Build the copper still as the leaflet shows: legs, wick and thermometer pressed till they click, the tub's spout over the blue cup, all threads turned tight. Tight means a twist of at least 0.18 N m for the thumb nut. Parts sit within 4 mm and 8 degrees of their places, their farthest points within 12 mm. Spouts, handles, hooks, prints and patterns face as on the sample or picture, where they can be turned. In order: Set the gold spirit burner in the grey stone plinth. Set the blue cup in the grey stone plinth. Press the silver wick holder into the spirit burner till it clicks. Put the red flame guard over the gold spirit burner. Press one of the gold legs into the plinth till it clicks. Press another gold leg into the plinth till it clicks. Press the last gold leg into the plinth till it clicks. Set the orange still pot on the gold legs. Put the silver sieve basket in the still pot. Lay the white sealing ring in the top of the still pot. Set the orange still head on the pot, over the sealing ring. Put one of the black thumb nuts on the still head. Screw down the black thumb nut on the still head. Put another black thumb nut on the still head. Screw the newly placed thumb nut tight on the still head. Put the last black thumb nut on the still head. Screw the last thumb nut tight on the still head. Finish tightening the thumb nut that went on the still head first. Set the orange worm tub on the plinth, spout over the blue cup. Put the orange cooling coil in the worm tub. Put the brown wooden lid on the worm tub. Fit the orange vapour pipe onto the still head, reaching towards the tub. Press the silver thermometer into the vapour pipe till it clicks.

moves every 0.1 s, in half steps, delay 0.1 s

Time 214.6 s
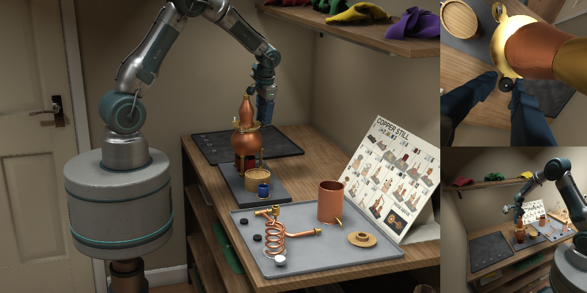C522 R541658712493598517462482591036e477540662

hold
R496498500
R495498502
hold
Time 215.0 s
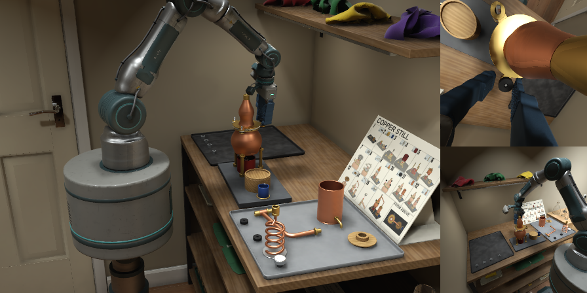C522 R541658712493598517462482591034e477540662

hold
R499498498
hold
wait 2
R495498494500472500500
